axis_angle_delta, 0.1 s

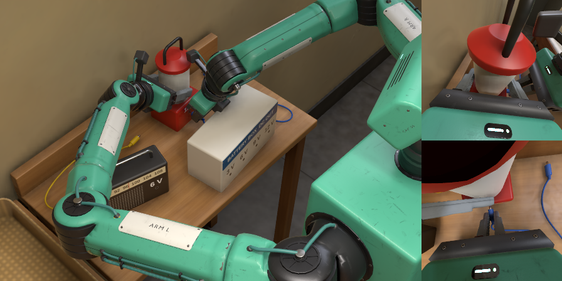R 633 -62 48, 37 6 -93, 14 -99 0, 11. L 706 -50 105, 12 -88 -46, -99 -14 1, 73. Base. Camera -211 737 1311, 46 -46 -76, -70 -71 1

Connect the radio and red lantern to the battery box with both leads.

right position: 0.4 0.0 -0.1; rotation: 0.51 0.74 -0.44 0.1; gripper: 0.0
left position: 0.3 0.1 -0.3; rotation: 0.37 -0.50 0.78 0.7; gripper: 6.3
base: 0.0 0.0 0.0
